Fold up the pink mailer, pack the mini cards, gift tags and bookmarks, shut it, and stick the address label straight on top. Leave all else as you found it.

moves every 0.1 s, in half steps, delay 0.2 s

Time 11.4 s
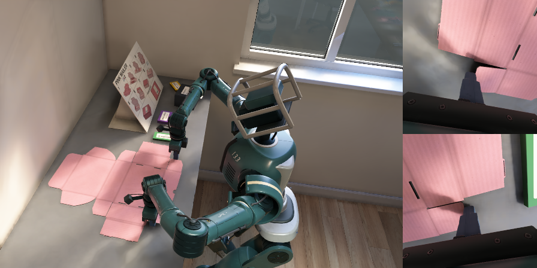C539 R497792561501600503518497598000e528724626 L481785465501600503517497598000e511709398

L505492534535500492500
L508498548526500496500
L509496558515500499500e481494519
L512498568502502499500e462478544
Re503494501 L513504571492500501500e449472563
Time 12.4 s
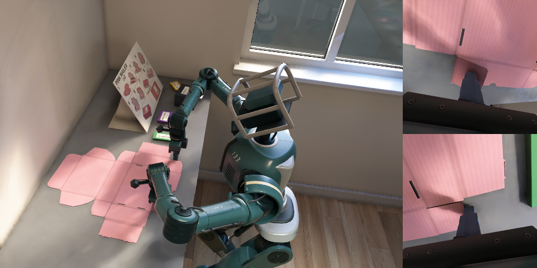C539 R497792559500600501518499598000e528723625 L485784491504598520517479596000e502708410

L501508502
hold
hold
R499502492
R498500488
R498490488
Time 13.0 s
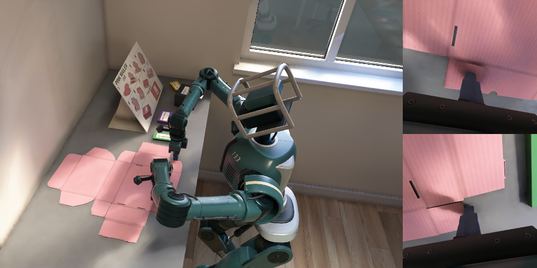C539 R497792559500600501518499598000e528723625 L486789493501599510517490598000e498707419

R497478486496498501500 L501508502
R496466482490498501500
R497458478484498503500
R497464478474500504500
R496474476466500507500
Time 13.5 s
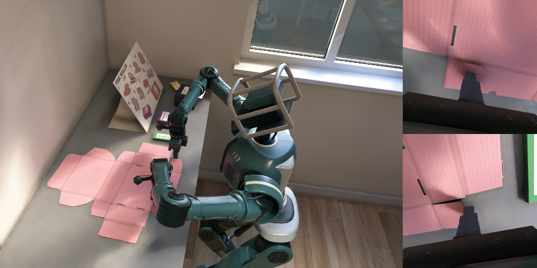C539 R496787558500600499518501598000e528722625 L486789493501600510517490598000e498707419

R496484474462498506500
R495488466464498506500
R492494450474498504500
R488496439488500502500e463494477
R487498430500500500500e437482458
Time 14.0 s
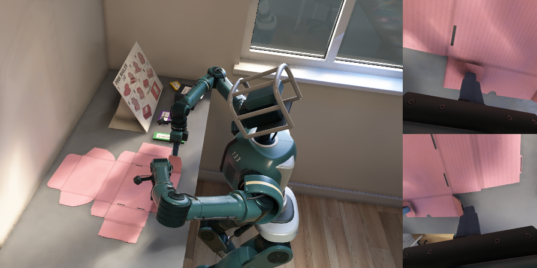C539 R495781551495595471517530594000e537725631 L486789493501600510517490598000e498707419

R487504430508500499500e426480442
R490522438518500496500
R491536448523500494500
R492544463524500496500
R496536480520500497500 L501502502
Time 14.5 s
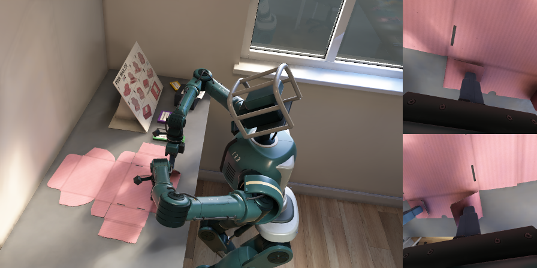C539 R492783534495597475517525595000e520721618 L486789493501599510517490598000e498707419

R500488500512500498500 L500470500500500500500
R502438512504500501510 L498434494500500500510
R504420520504500505507e522452514 L499418485500500506507e530458477
R504426524506500511514 L495424478498500513514
R501452523509500522500 L492452477497498524500
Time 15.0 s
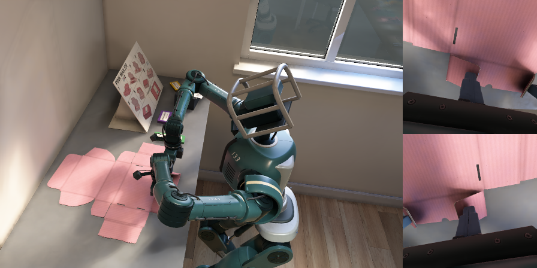C539 R491783531498599490518510598000e512718608 L485782493502600510518490598000e499704418

R501480521512502530519 L492478482500498532519
R498494520511502534500 L492492484501498535500
R497498518511502534511 L492496484501498535511
R497498518511502534500 L492496484501500535500
R497498518511502534512 L492498484501498535512
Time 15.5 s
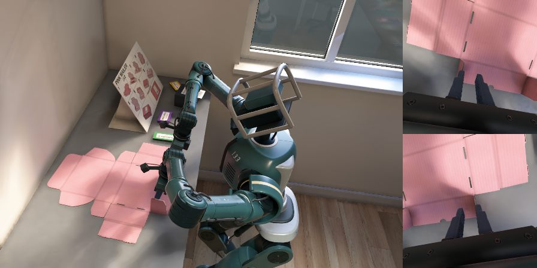C539 R492772537472596500517505598028e517708610 L483770487474596509518495598027e508695412

R499500517511502534500 L492500484502498537500
R499498517511502532500 L493498485501498535500e506492500
R499498511507500521500 L497498491501500521500
hold
hold
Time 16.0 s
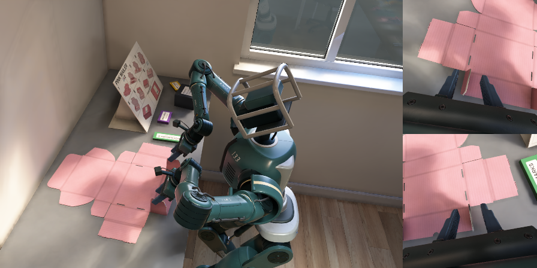C539 R491771541444583510518500598044e517705608 L482770483444582510517500598044e511693409

hold
R499518496500500500490 L498516501500500500490
R497534492500502500480e482512483 L496534499500500500480
R497540492e480514479 L496540499
R497536492 L497536499500502500500
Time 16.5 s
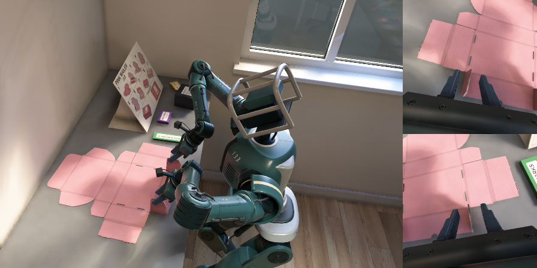C539 R491773541443582510518500598040e516705607 L481772483444582510518500598035e510694409

R499522496 L499522498
hold
hold
R500500500500500500476 L500500500500500500476
hold
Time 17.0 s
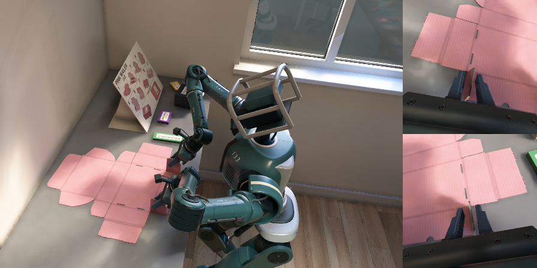C539 R491779540443582511518500598024e512709604 L481778482444582511519500598024e507698410

hold
hold
hold
hold
hold
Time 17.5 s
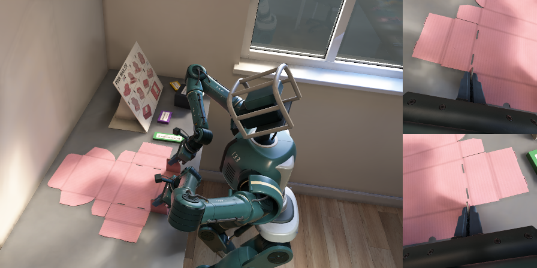C539 R491779540443582510518500598003e512709604 L481778482444582511519500598002e507698410

hold
R494500502499500484500 L491500499495498485500
R487500504496500468500 L484500501492498469500
R485500505494500462500 L482502502490498463500
R484502503494500462500 L481504500492498463500
R484504503494500462500 L481506500492498465500
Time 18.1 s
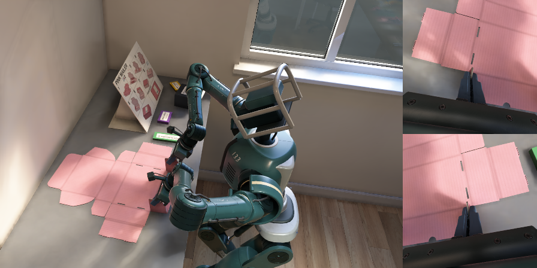C539 R489779540456589508519500598002e514709607 L479778483457590509519500598002e508697410

R482504504494498462500 L481508500491498465500
R482506504494498462500 L482510502490498463500
R482508504494500462500e489514493 L482512502492498463500
R482508502494500462500e485514488 L482514502492498465500
R482510502494500464500 L482516502491500465500
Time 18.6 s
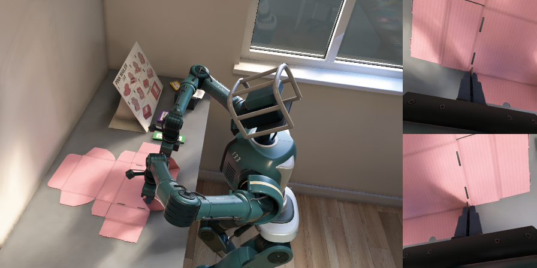C539 R484779541490600502519500598002e515712610 L474777484491600502519499598002e504699414

R482512504492500465500 L482518502491500467500
R480514504493500466500 L482522502492498469500
R476522504496498474500 L480528503492500475500
R472530503497498484500 L475536502494500483500
R468538506498500494500 L472546503
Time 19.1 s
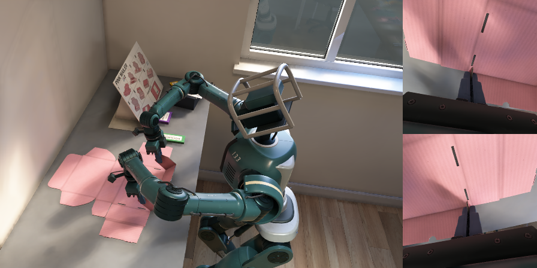C539 R480781542526597495519500598002e510718605 L470779485525597496519499598002e495707425

R470546506 L473552503e489520523
R474548504 L477556501
R478546503 L484552501
R485530501 L491534499
R496510499 L499514498
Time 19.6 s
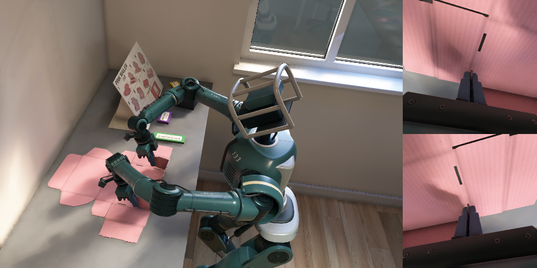C539 R473788543532594494519500598003e506724601 L463786486531595495518499598002e491713433

hold
hold
hold
R500500500500500500500 L500500500500500500500
hold
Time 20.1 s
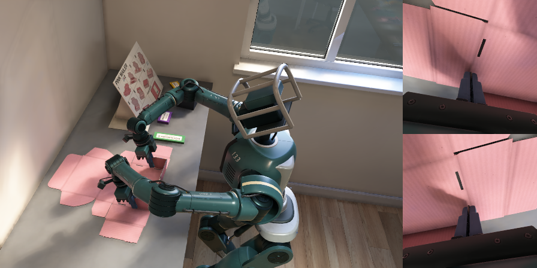C539 R473789543531595494519500598002e506725600 L462788486530595495518499598002e491714433

hold
hold
R500502500500500500514 L500502500500500500514
hold
hold
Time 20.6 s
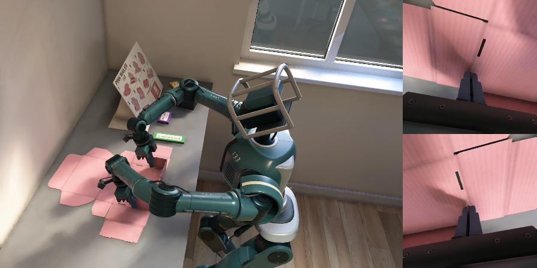C539 R473789543531595495519499598002e506725600 L462788486530595495518499598002e491714433

hold
R498498501500500500509 L498498501500500500509
R488482502502500512500 L488484502499502511500
R474462504504500526500 L476466504501502523500
R463452516504500530500 L463454497506500530500
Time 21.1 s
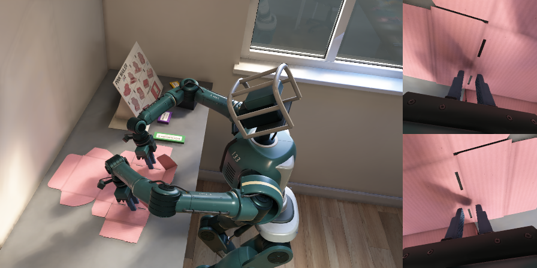C539 R472789544530595495519499598025e506725600 L461787486529595495518500598025e491714433

R455454530504500530492 L450454489506500530492
R448466545505500528500 L435464477504500526500
R445478556505500522487 L428478467505500522487
R446496565502500512500 L427496457503500514500
R447512568502500506491e506506511 L428514454500500506491e492520507
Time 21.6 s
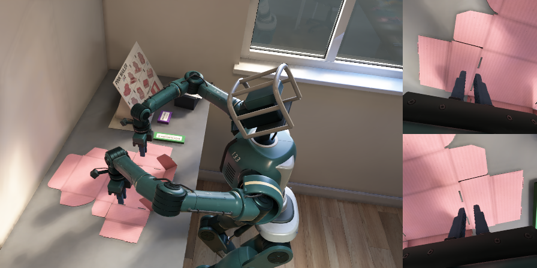C539 R462778550506600499519500598017e510718605 L450777484506600498519500598017e494707429

R449522570e502510506 L430522454e487526517
R451522567e498512501 L432522453500500500500
R469516546e498512501 L455516466
R489506516 L483508487
hold
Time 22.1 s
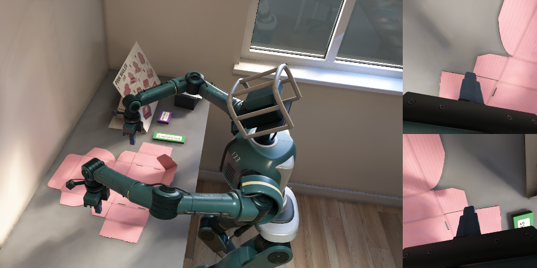C539 R447782570500600500519500598000e511720607 L429780470500600500518500598000e492713430

hold
R503526501 L499526503
R503552503500498500500 L499552503500498500500
R503556503 L498556501
R500542500 L498542501
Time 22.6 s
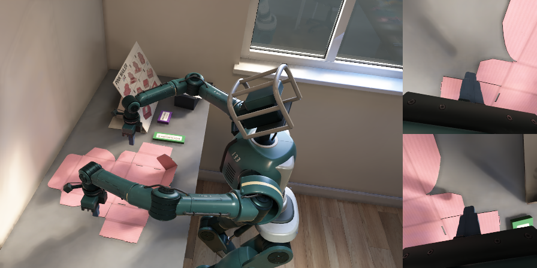C539 R447786571500600501519499598000e511722608 L428785470500600500518500598000e491716431

R500522500 L500522500
hold
hold
R500502500
hold
hold
R500506500
hold
R500508500
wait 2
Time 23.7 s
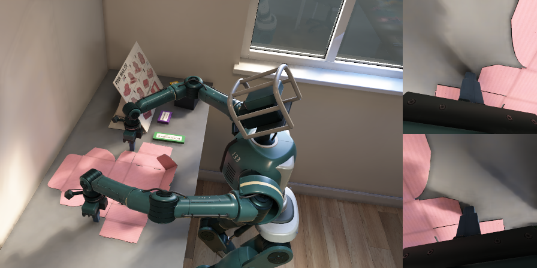C539 R447793571500600501518500598000e511726608 L428791470500600500518500598000e490720432

R498506494 L502504506
R498504488 L502504512
R496502482 L504502518
R497502484 L504500520
R497502491498500501500 L503490514
L503478514
L502464518508500499500
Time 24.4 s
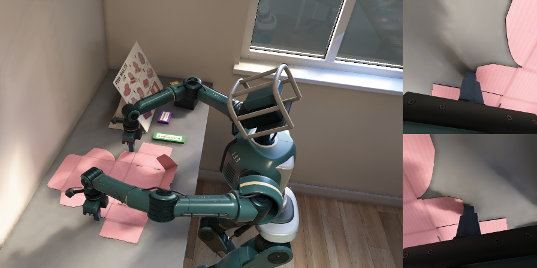C539 R447793569500600501518499598000e510726607 L428791472500600499517501598000e490720433

L504460524516500497500
L505468528526502496500
L505478528534502493500
L506486530535502492500
L506492538536500494500
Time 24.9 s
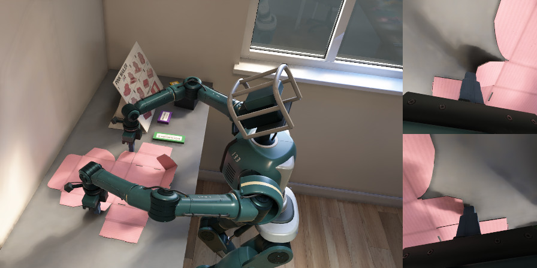C539 R447793569500600501518499598000e510726607 L428783474501600508517492598000e491718431

L510498556526500496500e499508498
L510498562514500497500
L513498570502500499500
L513504570490500501500
L511520564482500504500
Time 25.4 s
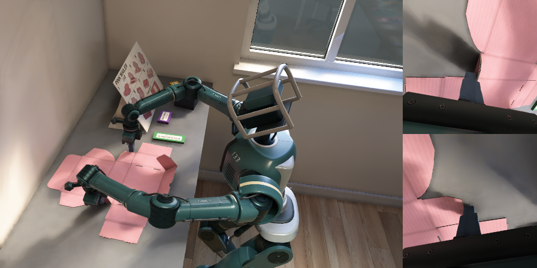C539 R446793569500600501518499598000e510726606 L430780486506594532517467593000e491720429

L508534554477500506500
L506544536476500504500
L503542522478500505500
L501528508
L501508502496500501500
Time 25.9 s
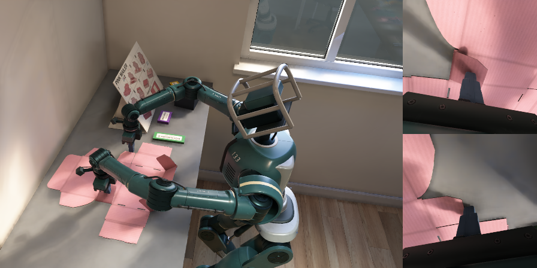C539 R446793569500600501518499598000e510726606 L433785501503598518518482597000e488720445

hold
hold
R499502490
R497500486
R497490486
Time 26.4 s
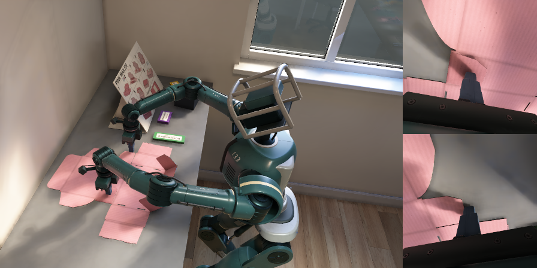C539 R446793569500600501518499598000e510726606 L433789502501600510517490598000e488720448

R497478486
R496464482492498503500e502478499
R497458478484498503500e506480506
R496464476474500504500
R496476476468498504500
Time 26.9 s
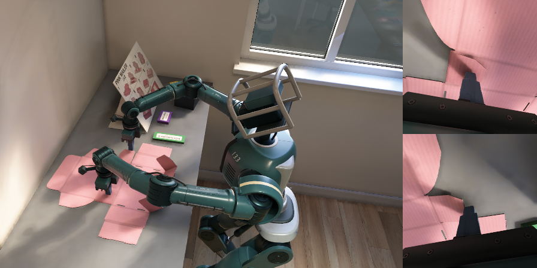C539 R446788567499600498518502598000e510724606 L433789502501600509517491598000e488720448

R497484473464498506500
R495490466464498506500
R493496448474498504500
R490502432488500502500
R487498429500500500500
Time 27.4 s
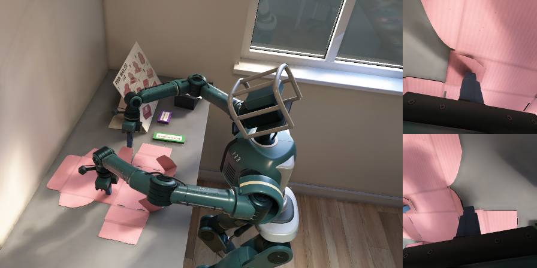C539 R445781562495596473517528594000e514726612 L433789502501600509517491598000e488720448

R488506432509500497500
R487522437518500496500e461490433
R491538446524500496500e463488428
R492544465524500496500
R496536480520500497500 L501502502
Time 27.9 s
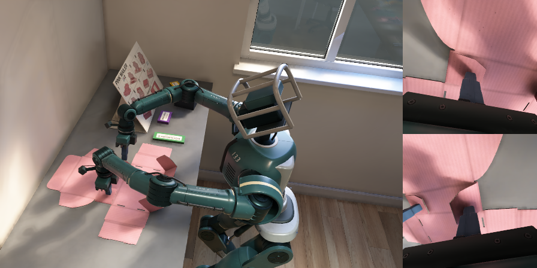C539 R442784542496597477517523596000e506726600 L433789502501600510517490598000e488720448

R499492498512500498500 L501472502
R501442510506500498510 L501436497500500500510
R504418520503500501507 L499418485498500501507e509454495
R506424523504500501517 L497424478496500499517
R506452525506500498500 L496450474496500499500
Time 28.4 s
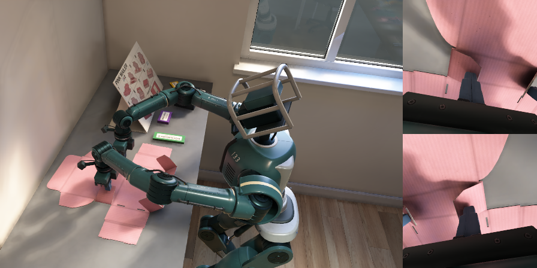C539 R441784540498600491518510598000e502723590 L433782502501600509517490598000e488717447

R506478523506500498526 L496476474494500500522
R506492523508500497500 L496490474492500501500
R504496526508500497521 L496496476492500503518
R504498524506500500500 L498500475494500502500
R504500520506500500500 L497500480494500500500
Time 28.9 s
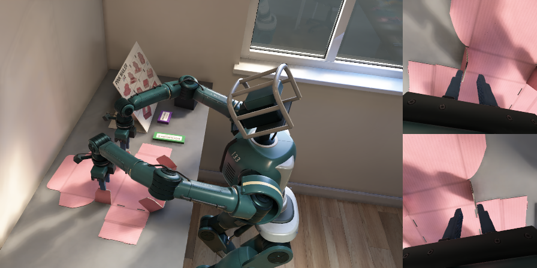C539 R443772547499600496518504598035e504716592 L432770495501600503518496598034e490710446

R504500511 L498498488
R501500504502500499500 L499500496498500501500
hold
hold
R497518497499500496490 L514514497499500492493
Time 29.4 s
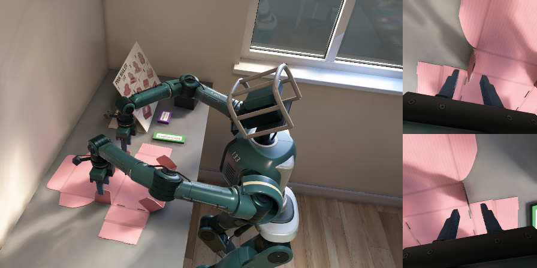C539 R444772550500600500518500598044e505716594 L432770491500600500518500598043e490710445

R496534493499500492480e490514482 L526528496496500482486
R494540489499500490500e491516480 L529534492496500480500
R497536491497500492500 L527530493498500482500
R498522494 L518518496498500488500
R499506498499500498500 L508506499
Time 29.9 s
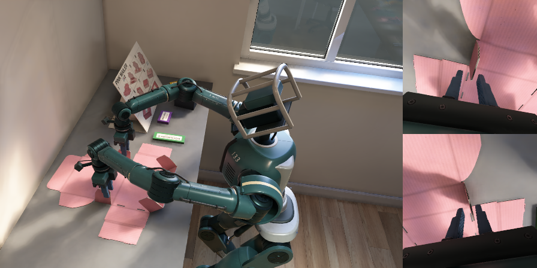C539 R443779549505600499518500598024e503718591 L437776490511599498518500598029e490712445

R500500500 L502500499
R500500500500500500476
hold
hold
hold
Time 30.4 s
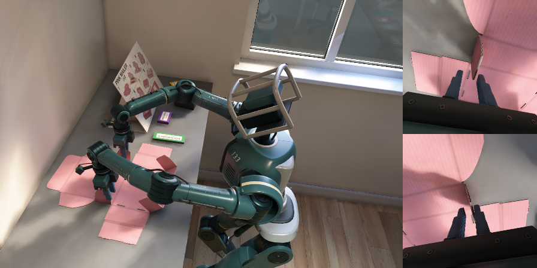C539 R443780548507600499518500598019e502720589 L439777489515599497518500598029e489714445

hold
hold
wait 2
R506498500503500514500
R512498498505500528500
R516498499506500532500
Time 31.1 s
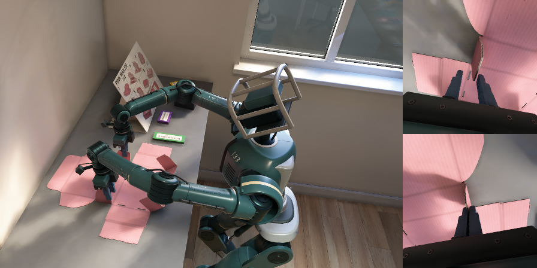C539 R443780548505600499518500598002e502720589 L439777489515599497518500598029e489714445

R516500499506500532500
R514500497506500532500
R516502499506500532500e519482525
R516504499506500532500e518484523
R516504499506500532500e515490518
